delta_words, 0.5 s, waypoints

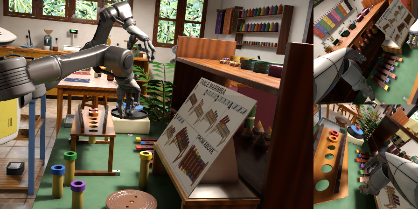R -91 286 1146, -1 100 1, 37 0 93, 50, tips 13 18 134, 26 84 135, 7 84 135, -11 43 71. L -76 102 1469, 0 100 0, -95 0 32, 104, tips 9 10 133, 26 -112 135, 7 -113 135, -11 -43 71. Base. Camera 521, 2 21 98, 100 -9 0

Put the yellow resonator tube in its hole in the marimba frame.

R right 88 down 68 near 115 ccw 14 open 1t500500500r500500500 L right 0i500500500r500500500 B500500500
